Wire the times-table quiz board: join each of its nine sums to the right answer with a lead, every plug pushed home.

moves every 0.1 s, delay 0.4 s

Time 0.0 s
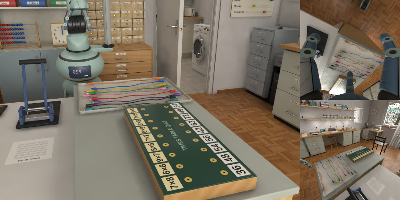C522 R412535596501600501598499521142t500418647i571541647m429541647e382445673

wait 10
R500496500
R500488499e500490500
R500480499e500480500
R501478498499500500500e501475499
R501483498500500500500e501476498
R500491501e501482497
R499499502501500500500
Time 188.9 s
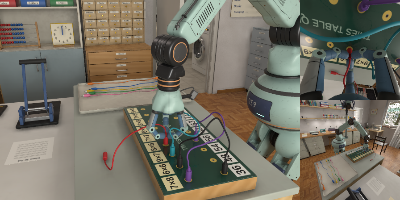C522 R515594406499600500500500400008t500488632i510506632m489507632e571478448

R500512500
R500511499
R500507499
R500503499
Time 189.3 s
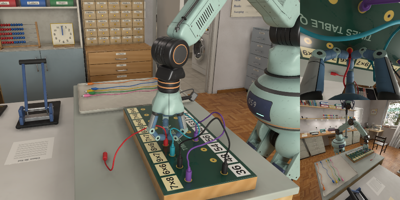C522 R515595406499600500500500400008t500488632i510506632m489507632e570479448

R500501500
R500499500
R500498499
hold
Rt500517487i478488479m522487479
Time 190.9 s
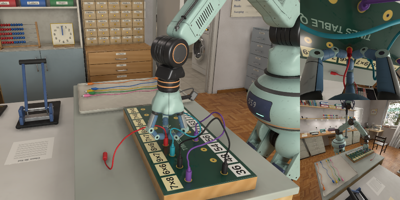C522 R515595405499600500500500400013t500484632i512507631m488507631e571479448

R500498501
R500492501
R500484500
R501475500
R500468500
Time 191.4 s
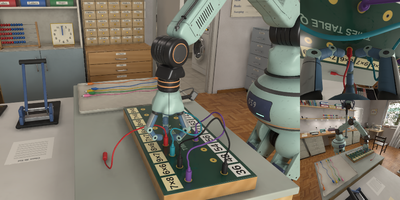C522 R515595406499600500500500400027t500478632i519511632m481511633e571479448

R500465500
R500466500501500499500
R500472500
R500480500
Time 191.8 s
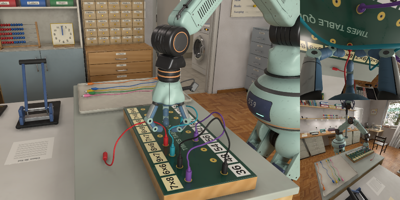C522 R516586406499600500500500400027t500478632i519511632m481511633e573475450

R500490500
R500497499
hold
R500500500
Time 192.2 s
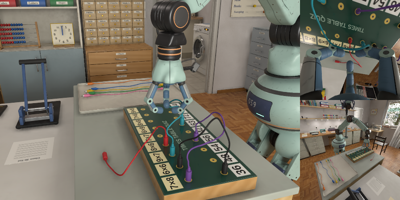C522 R515574406500600500500500400027t500478632i519511632m481511633e576469452

hold
hold
hold
B500502500
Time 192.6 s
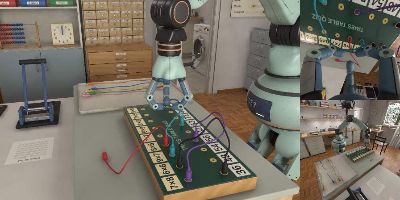C522 R515571406500600501500501400027t500478632i519511632m481511633e577468453

B500507500
B500514500
B500521499
B500527499
B499530499
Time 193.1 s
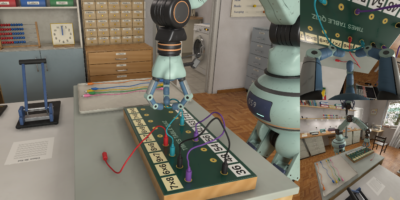C522 R516571406500600500500500400027t500478632i519511632m481511633e577468453

B499533499
B500533499
B500532499
B500528499
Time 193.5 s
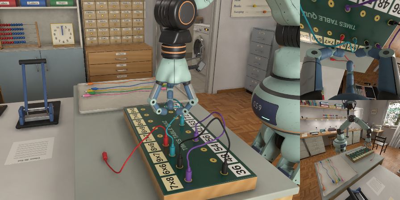C522 R518571396500600500500500400027t500478632i519511632m481511633e579468445

B500523499
B500517500
B500510500
hold
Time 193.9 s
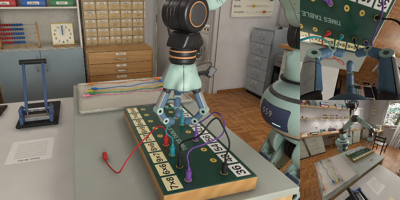C522 R522571382500600501499501400027t500478632i519511632m481511633e583468431

hold
hold
hold
hold
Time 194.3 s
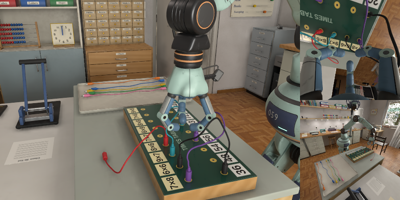C522 R523571376500600501499501400027t500478632i519511632m481511633e585468423

hold
hold
R492500504500497500500
R483501509500492500500
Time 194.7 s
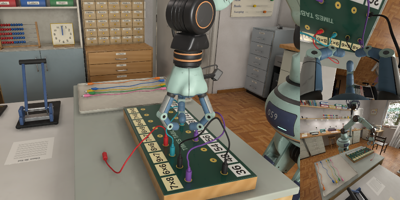C522 R523571377500600501499501400027t500478632i519511632m481511633e585468424

R471503515500487500500
R461503520500483500500
R450503525500478500500
R442505528500475500500
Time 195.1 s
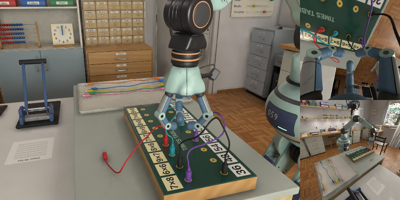C522 R521571378500600501503501400027t500478632i519511632m481511633e584468424

R440511530500472500500
R442518529500472501500
R451528525499480505500
R461536519498490508500
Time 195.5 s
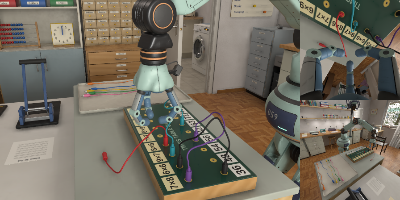C522 R502572387501600500531500405027t500478632i519511632m481511633e575477426

R471540514498497508500
R479541510498500507500
R486533506499500505500
R491522503499500504500
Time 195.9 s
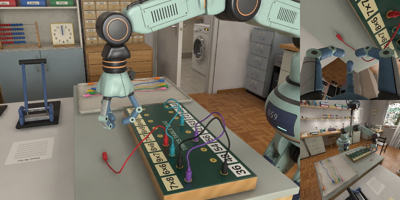C522 R479582398497600498561500421027t500478632i519511632m481511633e561502431

R496511501
R499504501
hold
hold
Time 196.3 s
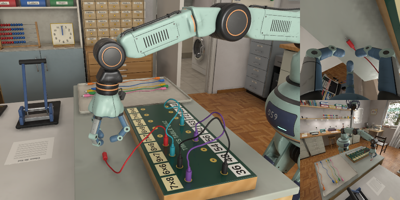C522 R471597402490599496562503422027t500478632i519511632m481511633e557515434

R500506498502498501500
R499513497505496502500
R499517496506496502500
R500518496505496502500
R500516498504497501500
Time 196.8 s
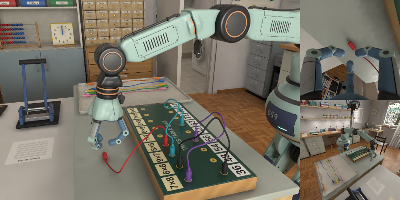C522 R470599403488599496562504422027t500478632i519511632m481511633e557516434

R499514500503499501500
R499512500
R500508499
R500504500
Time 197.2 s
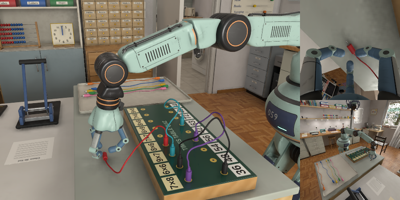C522 R470606402485599502567511426027t500478632i519511632m481511633e558522431

R500502500i500500501
hold
hold
R499502500i501501502
